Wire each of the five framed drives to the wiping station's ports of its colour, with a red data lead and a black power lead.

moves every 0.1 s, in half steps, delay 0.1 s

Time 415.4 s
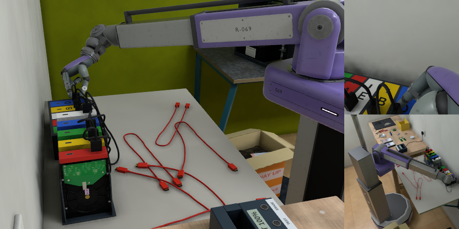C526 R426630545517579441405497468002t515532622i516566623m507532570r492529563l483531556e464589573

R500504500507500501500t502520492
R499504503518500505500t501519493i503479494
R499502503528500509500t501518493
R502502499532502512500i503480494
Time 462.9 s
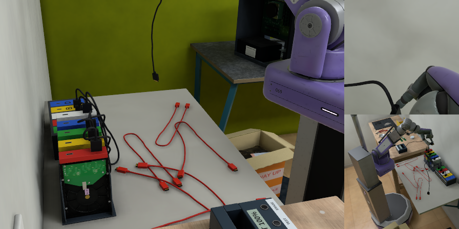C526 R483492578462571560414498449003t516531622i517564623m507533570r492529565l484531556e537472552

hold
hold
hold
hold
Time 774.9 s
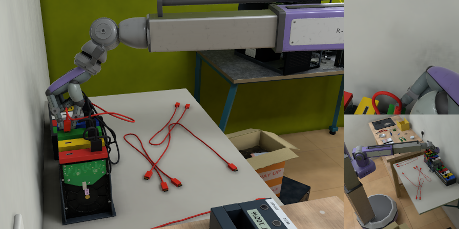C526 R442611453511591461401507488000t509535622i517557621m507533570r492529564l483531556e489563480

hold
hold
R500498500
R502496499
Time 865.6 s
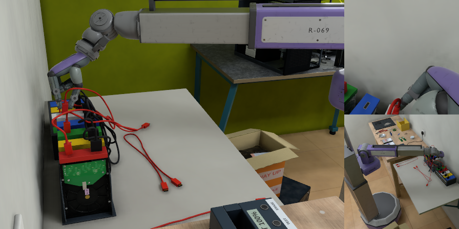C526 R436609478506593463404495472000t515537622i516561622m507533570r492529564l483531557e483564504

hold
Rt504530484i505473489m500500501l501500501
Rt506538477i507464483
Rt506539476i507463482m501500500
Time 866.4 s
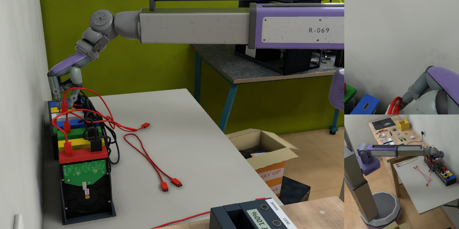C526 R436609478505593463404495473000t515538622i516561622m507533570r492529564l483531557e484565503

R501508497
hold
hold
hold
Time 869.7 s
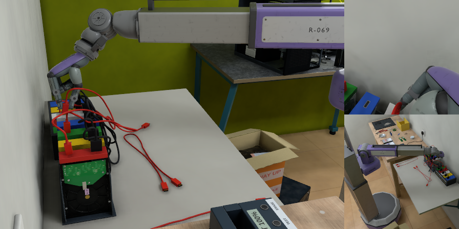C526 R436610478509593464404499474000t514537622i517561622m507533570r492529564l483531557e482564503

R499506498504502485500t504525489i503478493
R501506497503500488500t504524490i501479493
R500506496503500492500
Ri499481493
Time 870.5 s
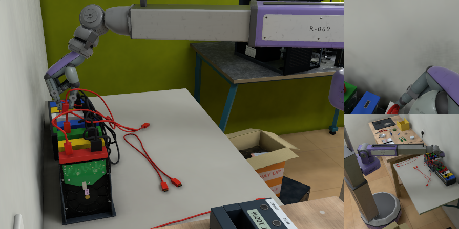C526 R436610478518592466403509476000t515536623i519560622m507533570r492529564l483531557e478561501

hold
hold
hold
R502506499502500495500
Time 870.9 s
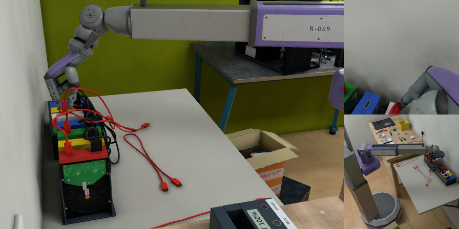C526 R436610478518592466403509476000t515537623i516561622m507533570r492529564l483531557e478561501

R502506499503500492500
R499506498504500489500
R499506498504498489500
hold
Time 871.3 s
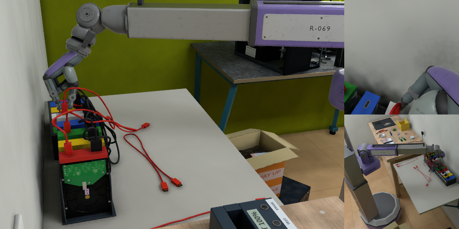C526 R435610478522592467404514476000t515537623i516561622m507533570r492529564l483531557e476560501

hold
hold
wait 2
Rt505532483i505471489m500500501
R504506498t507540475i508462482
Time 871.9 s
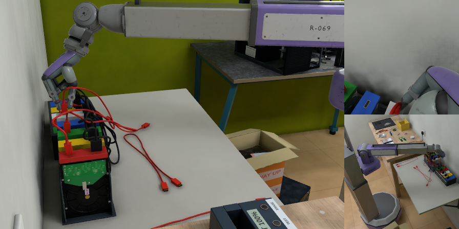C526 R435610478524592468404516476000t515537623i516561622m507533570r492529564l483531557e474560501

Rt508541474i508461481
R503506496t508541474m500500499
hold
hold
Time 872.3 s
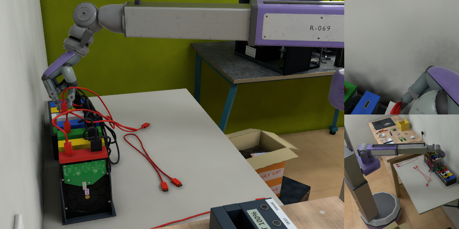C526 R435610478524592468404516476000t514538622i516561622m507533571r492529564l483531557e474560501

R504508498
R505508497
hold
R503510496
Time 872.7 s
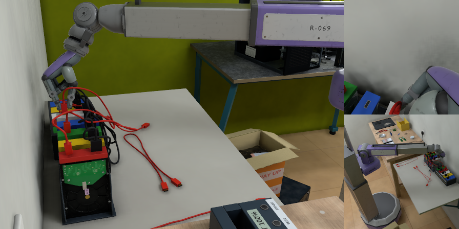C526 R435610478523592468404516476000t514538622i516561622m507533570r492529564l483531557e474560501

hold
R504510498
hold
hold
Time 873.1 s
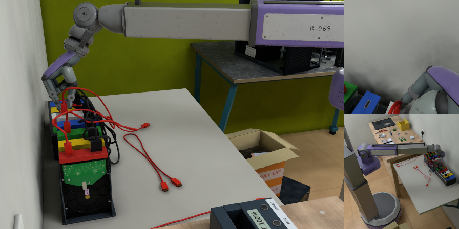C526 R435610478523592468404516476000t514538622i516561622m507533570r492529564l483531557e474560501

R504512498
R505514497
R504516498
R501516497
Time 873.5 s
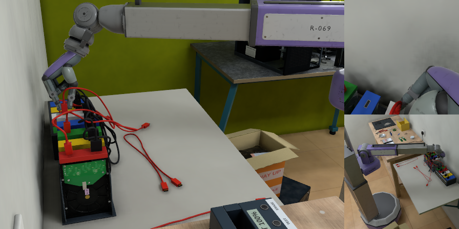C526 R435610478523592468404516476000t514538622i516561622m507533570r492529564l483531557e474560501

R500516496
hold
R505518496
R507518497
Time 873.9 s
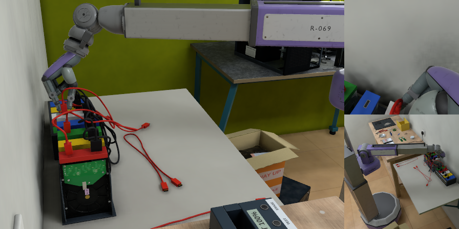C526 R435610478523592468404516476000t515538622i516561622m507533570r492529564l483531557e474561501

R507520497
hold
R505520496
R503516496
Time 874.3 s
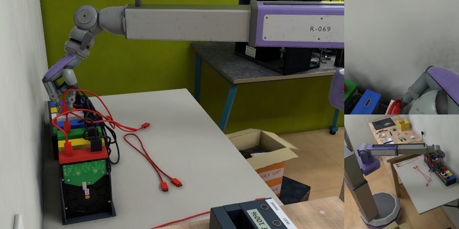C526 R435611478523592468404516476000t515538622i516561622m507533570r492529564l483531557e474561501

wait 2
R503512496
R502506499
R502500499
R502496499
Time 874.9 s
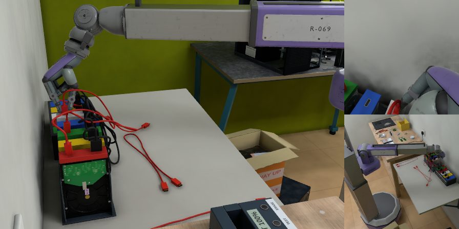C526 R435611478523592468404516475000t515538622i516561622m507533570r492529564l483531557e474561501

R502494499
R502494499t507538477i507464483
Rt505531484i505472489m500500499r500500498l500500499
Rt505529485i505474490
Rt506533482i506470488l501500500
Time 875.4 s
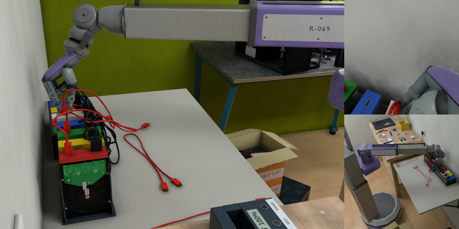C526 R435611478524592468404517476000t514538622i516561622m507533570r492529563l483531556e474560500

Rt507536479i507466485
Rt508539476i508462482r499500500
Rt503522491i503480494
R502498499t500499500i500501500r500500499l499500500
Rr500500499
Ri500501500
R500500500t501500499l501500500
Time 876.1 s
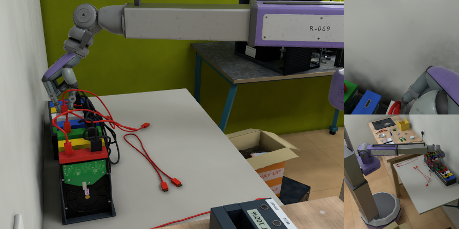C526 R435611478524592468404517476000t513536623i516563622m507532569r492528563l482531556e474560500

Rt501499499i500501500l501500500
R500496500t500496499i499505500m500500501r500500501l501500501
R502490499t501492499i499506501m500500503r500501505l501499505
R501480502i499504501m500502511r500501506l500500509
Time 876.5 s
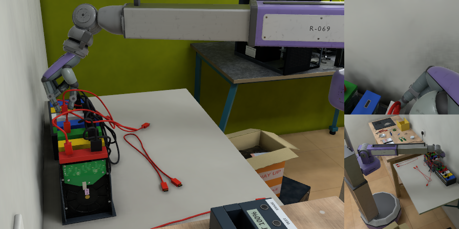C526 R435610478524592468404517475002t514533622i515566622m507532570r492528563l482530556e474561500

R498468505t501497500i500501500m500501508r499502511l500500508
R494452510i500498500m500503511l500502508
R491438513i500497500m499502507r499501506
R494446511m499502507l500502505
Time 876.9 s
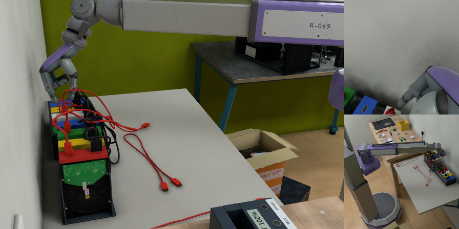C526 R434604479524592468404517475008t515528622i515568623m507534581r492530575l482531566e473556501

R497468508m500501503r500501502l500501502
R501490502m500501502l500501502
Rl500501502
Rl500500502
R504494500t500501500i500498500
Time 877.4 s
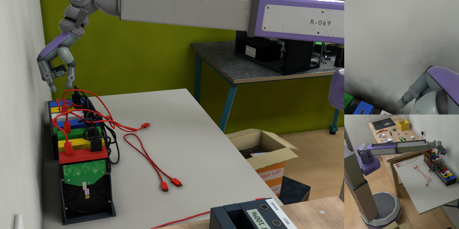C526 R433598480524592468404517475008t515528622i515566623m506536586r492531578l482532569e472550503

R509476505t500503499i500496499
R521456512t501511497i502488498m500499498r500499497l501500498
R542454529t501500500i500501500m500500501r499500500l501500500
R566466542t501509497i501492498m500499499r500499498l501500499
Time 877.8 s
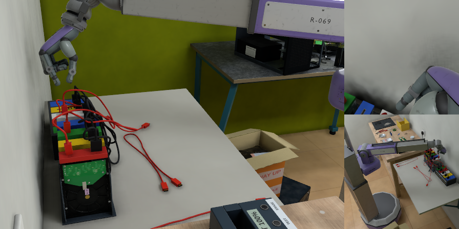C526 R436593481524592468404517476000t515534620i516559622m506536586r492531577l482532569e474546503

R580492553t499496502i499506501m500501501r500500501l500500502
R585510555
R585530555
R582540552
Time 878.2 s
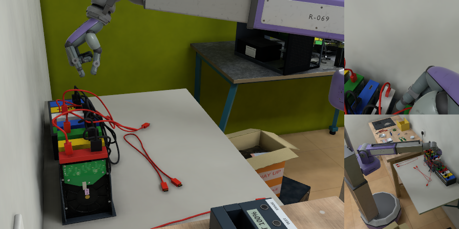C526 R451592491524592468404516476003t515532622i516563622m506536587r491531578l482532570e487544511

R576548548t500499500
R568552545
R557552537
R548550531
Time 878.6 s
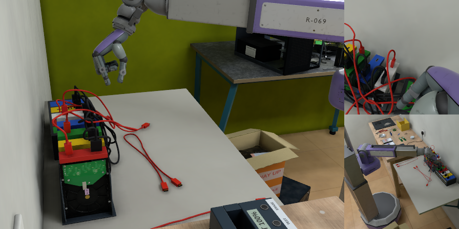C526 R465602501524592468404516476005t515531622i515564623m506537587r491531578l482532571e502552519

R528530518
R512512507
hold
hold
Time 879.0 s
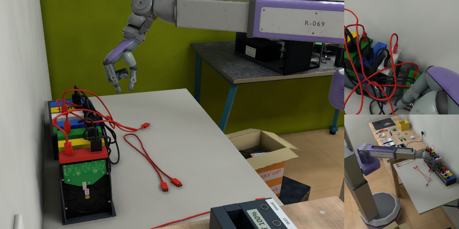C526 R470608504524592468404516475005t515531622i515564623m506537587r491531578l482532571e508558522

B501499500
B506493500
B515481500
B525470500
B531463500
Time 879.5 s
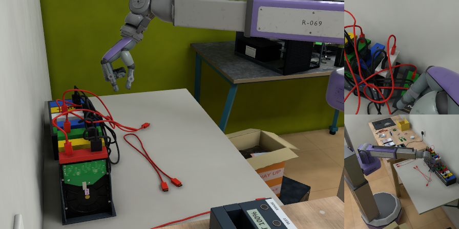C526 R468607504524592468404516475005t515531622i515564623m506537587r491531578l482532571e504558523

B532461500
B528465500
B520475500
B510489501
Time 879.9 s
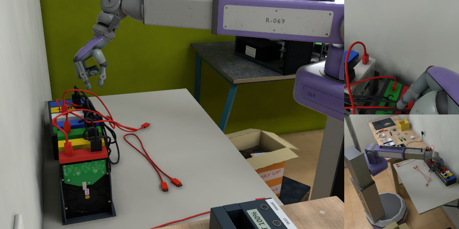C526 R448608510524592468405517475005t515531622i515564623m506537587r491531578l482532571e484558529

hold
hold
hold
hold
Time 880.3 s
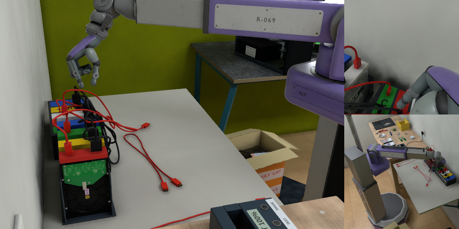C526 R443607511524592468405517475005t515531622i515564623m506537587r491531578l482532571e481558529

hold
hold
R529506502509504500500
R559514508520508500500
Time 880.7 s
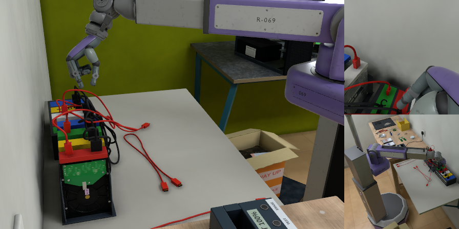C526 R443608511524592468405517475005t515531622i515564623m506537587r491531578l482532571e481558529

R584524514538516500500
R590532517550522499500
R588538523561526498500
R583540527565526498500
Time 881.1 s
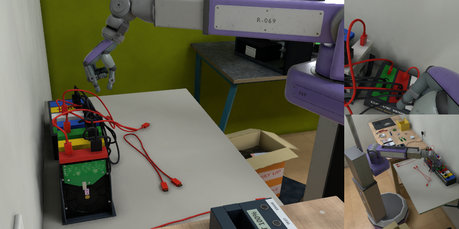C526 R456612514523596486403521489005t515531622i515564623m506537587r491531578l482532571e496558520

R574544531565526498500
R568548532565526498500
R558552535565526498500
R550558536565526498500
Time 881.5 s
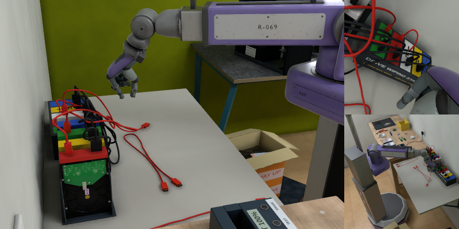C526 R472621521525594523404522516005t515531622i515564623m506537587r491531578l482532571e511565504

R538568539565528498500
R526576541563526497500
R511578537550520499500
R500574529535512499500
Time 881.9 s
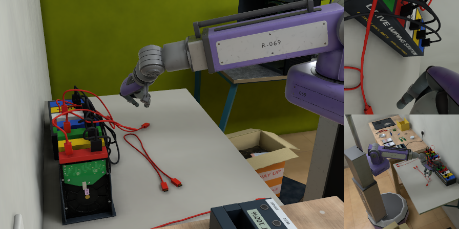C526 R480633530534577555409511540005t515531622i515564623m506537587r491531578l482532571e514583492

R493564519518506500500
R494550510
R495530504
hold
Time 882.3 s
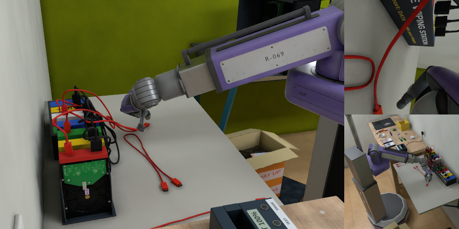C526 R480646535537567564412504547005t515531622i515564623m506537587r491531578l482532571e510598490

hold
hold
R508512512496508502500
R512526521493512503500
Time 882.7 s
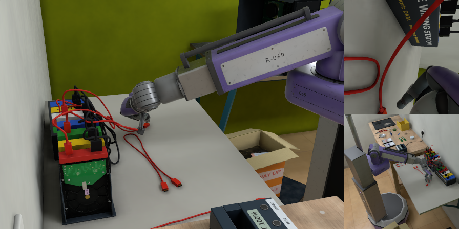C526 R480647535537567564412504547005t515531622i515564623m506537587r491531578l482532571e510599491

R509530520492510502500
R503524507
R501514502
R500510500
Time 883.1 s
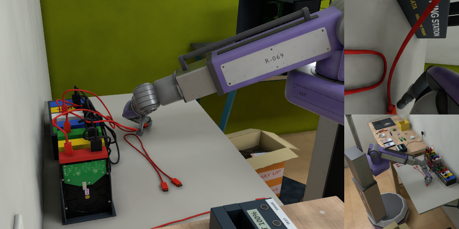C526 R481652538540570559415506552005t515531622i515564623m506537587r491531578l482532571e509602494

R500508500
R500506500
R502504499
hold
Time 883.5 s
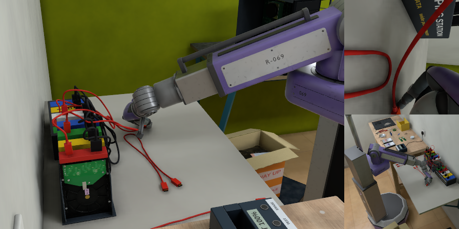C526 R481654538540570559414505552005t515531622i515564623m506537587r491531578l482532571e509604494

R500504500500500500500
R500504500
hold
Rt500504500i500497500
Rt500505500i501495499
Rt500505500
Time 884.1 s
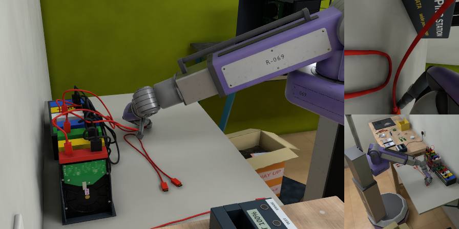C526 R481654538540570559414505552004t515531622i515564623m506537587r491531578l482532571e509604494

Rt500504500
Rt500504500i500499500
Rt501502499i500502500
Rt502507497i501496499m500499498r500500498l501500498
